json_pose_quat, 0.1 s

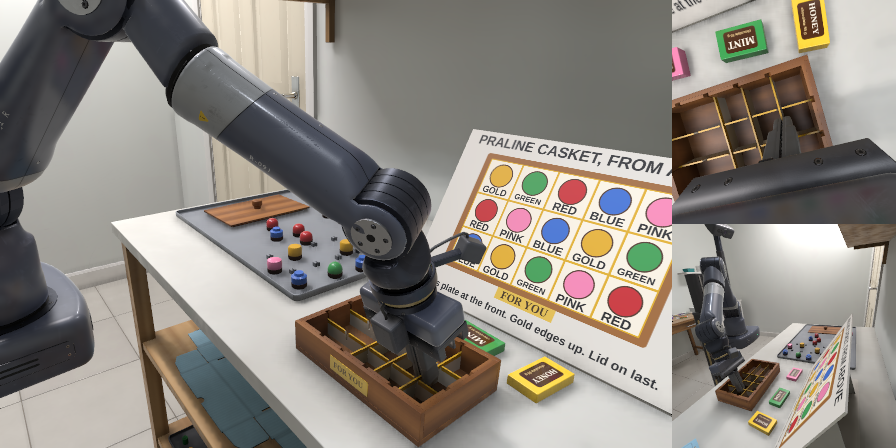R 412 -489 39, 34 -4 -94, -9 -100 1, 1. Base. Camera 9 -754 393, 65 68 -34, 72 -69 1
{"arm": {"position": [0.412, -0.489, 0.039], "rotation": [0.011, 0.984, -0.042, 0.172], "gripper": 0.001}, "base": [0.000, 0.000, 0.000]}

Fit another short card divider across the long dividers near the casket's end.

{"arm": {"position": [0.412, -0.488, 0.035], "gripper": 0.012}}
